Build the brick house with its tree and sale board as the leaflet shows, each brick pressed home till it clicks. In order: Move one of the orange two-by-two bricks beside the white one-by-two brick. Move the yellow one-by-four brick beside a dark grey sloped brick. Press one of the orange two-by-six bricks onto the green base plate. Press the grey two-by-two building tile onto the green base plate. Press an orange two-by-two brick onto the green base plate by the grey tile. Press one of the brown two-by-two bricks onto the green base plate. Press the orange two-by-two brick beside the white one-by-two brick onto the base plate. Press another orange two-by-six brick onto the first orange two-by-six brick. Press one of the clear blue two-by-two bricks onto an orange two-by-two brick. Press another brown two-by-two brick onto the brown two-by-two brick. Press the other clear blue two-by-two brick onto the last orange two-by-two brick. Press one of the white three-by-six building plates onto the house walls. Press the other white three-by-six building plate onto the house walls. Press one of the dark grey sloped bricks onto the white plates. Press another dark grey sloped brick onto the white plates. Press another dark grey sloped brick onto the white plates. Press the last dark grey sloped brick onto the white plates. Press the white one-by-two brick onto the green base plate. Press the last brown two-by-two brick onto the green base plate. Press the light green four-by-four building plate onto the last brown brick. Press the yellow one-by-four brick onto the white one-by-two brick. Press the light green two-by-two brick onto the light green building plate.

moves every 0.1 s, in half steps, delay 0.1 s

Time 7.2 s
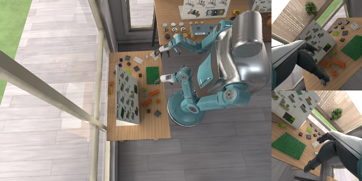C568 R548777444500600500400500510096t515488623i521606624m504606625e631768456 L544760369500600500600500490096t515512623i521394624m504394625e599763327

hold
Rm500498500
Ri498500500m500481499
Ri496500500m500456485
Ri495500500m501445462
Rm502458456
Ri498500500m502481468
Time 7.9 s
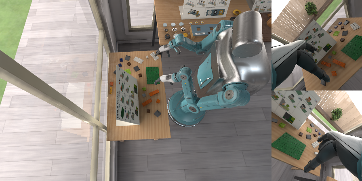C568 R548777444500600500400500510076t515488623i517605624m505553600e631768456 L544760369500600500600500490096t515512623i521394624m504394625e599763327

Rm501495486
Rm501499494
Ri499499500m500500496
R492496502500494500500t500506501i499494501m500500497 L500500492
R480490503500484500500t500511501i500489501 L498502478
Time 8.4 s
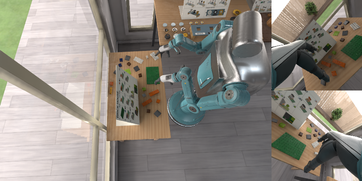C568 R548777444500600500400500509071t515488623i515604624m506543576e631768456 L544760369500600500600500490096t515512623i521394624m504394625e599763327

R460482507500470500500t500512501i500486498m500500499 L496504455
R441472510500458500500t500511499i500487493 L493504434e499502436
R417460516500450500500t500511493i500487485 L490506408e494494392
R397448519500446500500t500513486i501488485 L487506383e506490376
R387442520500444500500t500511484i501490490 L488506371
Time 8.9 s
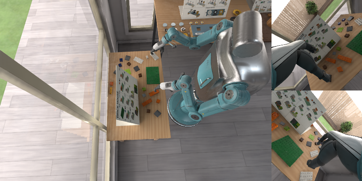C568 R532770446501600500403501475040t516507621i515581614m506543574e617762463 L542761352500600500600500490096t515512623i521394624m504394625e599764313

R385442520498444501500t501509488i502490496 L489506368
R392446523499446502500t501511494i501493499 L489508375
R401452518499450502500t501510498i501495500 L489508383
R413458515501454502500t500504499i500496500 L488506387
R426464512501458502500 L490506385
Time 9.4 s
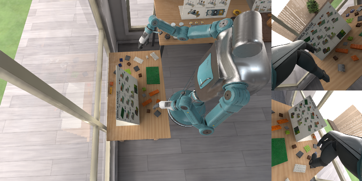C568 R504756452501600500426500433018t517524607i517569608m506543574e587739469 L539762319500600500600500490096t515512623i521394624m504394625e609761289

R441472510501464502500t500499500 L489508381
R458480507501474502500t501502500 L488508379
R476488504502484499500t501503500 L489506383
R490496503502492499500t500500499i500499500 L492504401
Rt500502499i501496499m500500499 L494504423e510490483
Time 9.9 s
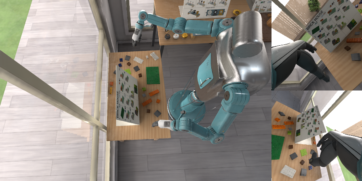C568 R493750453501600500445500416015t517525606i517567608m506543574e572713464 L536764288500600501600500490096t515512623i521394624m504394625e619755275

Rt499500500i500499500m500501500 L495504450
Rt500503500i500498499m500500499 L497502472
Rt500501501i499502501m500500501 L499500488
hold
hold
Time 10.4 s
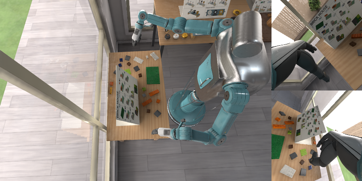C568 R493750454500600500446500416013t517527606i517566608m506544574e571712464 L536765278500600500600500490096t515512623i521394624m504394625e620753272

Ri500501500 L500500500
hold
B501498503
B505493513
B510485526
B515477539
B520470551
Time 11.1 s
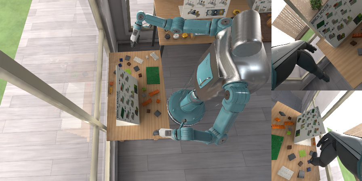C568 R488749450500600500449500414013t517527607i517567608m506544575e566712464 L538765277500600500600500494096t515512623i521394624m504394625e623753275

B524465560
B526462567
B528460571
B529458572
B529459571
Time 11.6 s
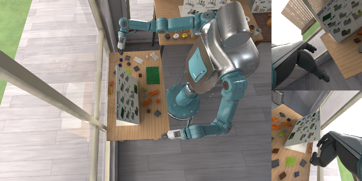C568 R463750432500600500471500404013t517527607i517567608m506544575e535712463 L552765275500600500598500518096t515512623i521394624m504394625e635753292

B527462568
B524465562
B521470553
B516476542
B511483530
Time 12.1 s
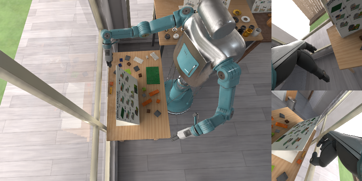C568 R441750406500600500495500400013t517527607i517567608m506544575e504712454 L567765276500600500591500542096t515512623i521394624m504394625e643753313

B506491516
hold
hold
hold
hold
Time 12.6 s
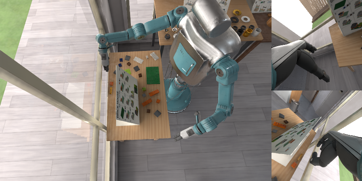C568 R438750399500600500501500400013t517527607i517567608m506544575e498712450 L570765276500600500588500547096t515512623i521394624m504394625e644753318

hold
hold
hold
R500502500 L500502500
R500510500e500512500 L500508500e505504497
R500520500e498526499 L500520500e509512494
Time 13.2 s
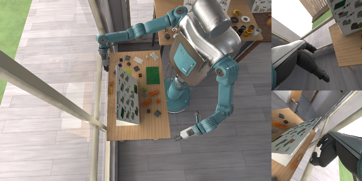C568 R438750399500600500501500400013t517527607i517567608m506544575e498712450 L570765276500600500588500547096t515512623i521394624m504394625e644753318

R499530498e496540499 L500530500e509522494
R499538498e496552501 L500538500e507530494
R500546500e494560502 L500546500e507536496
R501556502e496562501 L500554500e508538498
R498550501e494558502 L500548500e506536498
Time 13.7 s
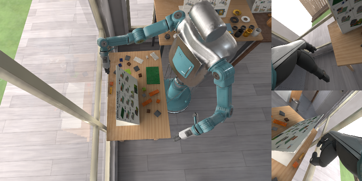C568 R438760399500600500501500400013t517527607i517567608m506544575e497723451 L570775276500600500588500547096t515512623i521394624m504394625e646760317

R500544500e494554502 L500542500500500500500e503536495
R500540500e494554502 L500540500e503536495
R500540500e492554502 L500540500e503536495
R500540500e492554502 L500540500e503538495
R500540500e492554502 L500540500e501538496
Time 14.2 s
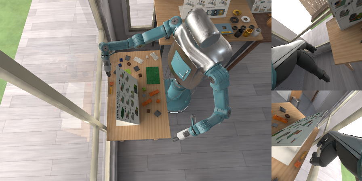C568 R437772399500600500501500400013t517527607i517567608m506544575e496739451 L570786276500600500588500547096t515512623i521394624m504394625e648769317

R500540500499500498500e492554502 L500540500e501538496
R500542500e492556502 L500542500e501538496
R500546500e492560502 L500544500e501540498
R500546500e492560502 L500546500e501540498
R500542500e492558502 L500542500e501538496
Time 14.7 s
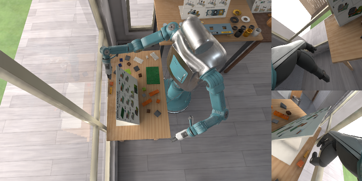C568 R437783399501600500501500400013t517527607i517567608m506544575e494754452 L570798276500600500588500547096t515512623i521394624m504394625e649780316

R500542500e492558502 L500542500e501538496
R500544500e492558502 L500544500e499540498
R500544500e493558504 L500544500e499540498
R500540500e491556505 L500540500e499538498
R500542500e490556503 L500542500e501538498
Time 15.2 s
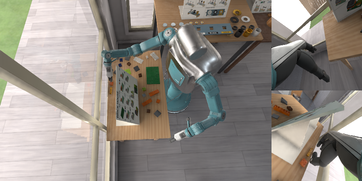C568 R437795399501600500501500400013t517527607i517567608m506544575e492770453 L570809276500600500588499547096t515512623i521394624m504394625e649790316

R500544500e491558505 L500544500e502538499
R500544500e491558505 L500544500e502538499
R500540500e491556505 L500542500e502538499
R502538499e489554505 L500540500e501536498
R502532499e487552506 L500532500e501534496
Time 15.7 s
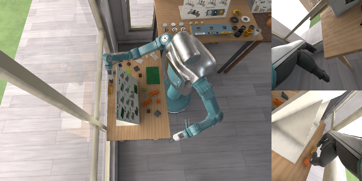C568 R437806399501600500501500400013t517527607i517567608m506544575e489785454 L570821276500600500588500547096t515512623i521394624m504394625e650800316

R500522500e487542506 L501524502e500528494
R501510502501500502500e491524505 L502514499e503516497
Re497508505 Le504502499
hold
L501502502
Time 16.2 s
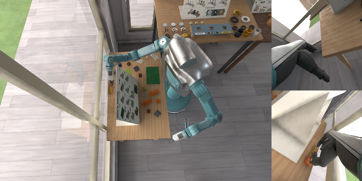C568 R438809399500600500501500400013t517527607i517567608m506544575e487794455 L570824276500600500588500547096t515512623i521394624m504394625e650806315

hold
hold
R494496500
R484496500
R471516501
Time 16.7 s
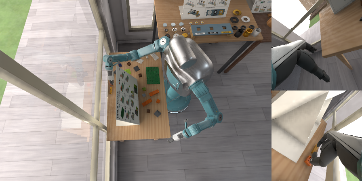C568 R437809399500600500501500400013t517527607i517567608m506544575e487793455 L570824277500600500588500547096t515512623i521394624m504394625e651806315

R464540504
R466550505498502501500
R472550503
R484538502
R492522500
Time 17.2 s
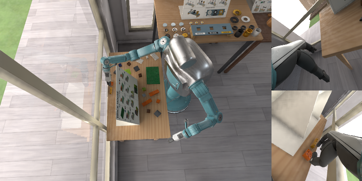C568 R429819400500600500500500400013t517527607i517567608m506544575e486791454 L570825277500600500588500547096t515512623i521394624m504394625e651806315

R498510501
R500504500500500500500
hold
hold
hold
R501510502500510500500
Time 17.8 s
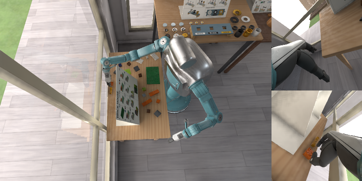C568 R428821400500600500500500400013t517527607i517567608m506544575e486791454 L570825277500600500588500547096t515512623i521394624m504394625e651806315

R501522504500518500500
R501528504500514500500
R501526502
R500522500
R500518500
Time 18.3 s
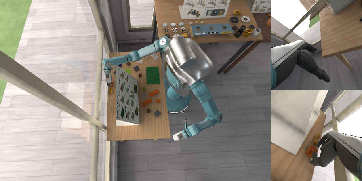C568 R429827400500600500492500400013t517527607i517567608m506544575e488795455 L570825277500600500588500547096t515512623i521394624m504394625e651806315

R500512500
R500508500t500503500i500497500
Rt501505501i501495500
Rt501504501i501495500
Ri501495500
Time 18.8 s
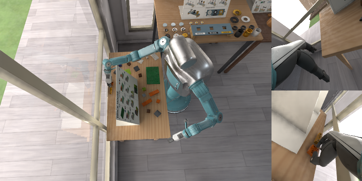C568 R428828400500600500491500400008t517530606i518564608m506544575e489796455 L570825277500600500588500547096t515512623i521394624m504394625e651806315

Rt500501501i500495500
Rt500501501i500495500
Rt500502500i500500499
Rt501503501
Rt501504501
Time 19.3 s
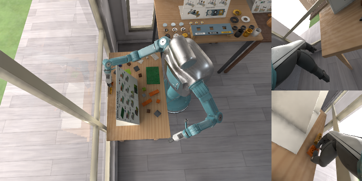C568 R429828400500600500492500400004t517533605i518561608m506544575e488796455 L570825277500600500588500547096t515512623i521394624m504394625e651806315

hold
Rt500503501
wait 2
Rt500501501
Rt500501501
Rt500499500i500498499m500500499
Rt500501499i500495498m500500497
Rt501502498i501495498
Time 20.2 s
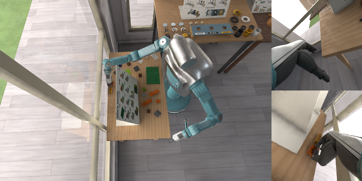C568 R428828400500600500492500400000t518537605i518561607m506544574e489796455 L570825277500600500588500547096t515512623i521394624m504394625e651806315

Rt500502499m500500497
R501498498t500502500i500497500m500500497
R502488499502500499500t500502500i500497500m500500497
R499468502502502501500t500503500m500500497
R493446506507504502500t501504499i501496499m500500497
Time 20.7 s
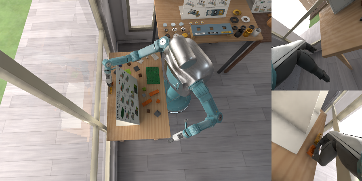C568 R429828400500600500492500400000t518540604i519555606m506544569e488796455 L570825277500600500588500547096t515512623i521394624m504394625e651806315

R483428515516506506500t500498502i500500502m500500506
R485446514516506504500t500501502i500498502
Rt499502502i500497501
Rt500499501i499500500
R500500500t500502499i500497499m499500500
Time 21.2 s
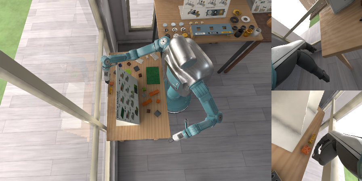C568 R426815403498600509487509401000t518541606i519553608m507543574e485790455 L570825277500600500588500547096t515512623i521394624m504394625e651806315

R503506497496498499500t500500499i500500499
R507516494489496497500t500494500i500505500
R510532491487494497500t500489502i499511500
R511544489489494497500t500489501i499511500
R510544491i499508500m501500500
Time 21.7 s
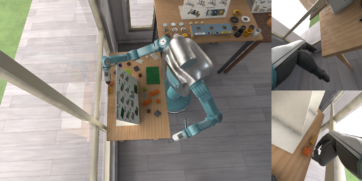C568 R427819402499600503490503401000t518536606i519558608m506543574e486792455 L570825277500600500588500547096t515512623i521394624m504394625e651806315

R505534497
R501524498498500501500
R500518500t500499499
R500510500
R500504500
